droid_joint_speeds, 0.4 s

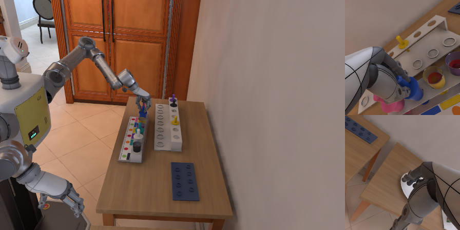R joints -15 89 38 130 -97 78 -143, 407 -387 226, 0 0 -100, 100 0 0, 104, tips 9 -10 133, 25 112 135, 7 113 135, -11 113 131. L joints 49 103 -67 133 49 -45 71, 539 434 125, 1 -1 -100, -100 -7 -1, 6, tips 16 -36 134, 26 -60 136, 6 -58 135, -11 -47 60. Torso joints 706. Base. Camera 728 -884 908, 0 86 -52, 99 6 10

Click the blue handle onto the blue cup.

[0.00, 0.00, 0.00, 0.00, 0.00, 0.00, 0.00, 0.00, 0.000, 0.000, 0.000, 0.000, 0.000, 0.000, 0.000, 0.000, 0.000, 0.000, 0.000, 0.000, 0.01, 0.00, 0.00, -0.06, 0.18, 0.08, -0.10, 1.00, 0.000, 0.000, 0.000, 0.000, 0.000, 0.000, 0.000, 0.000, 0.000, 0.000, 0.000, 0.000, 0.000, 0.000, 0.000, 0.000]
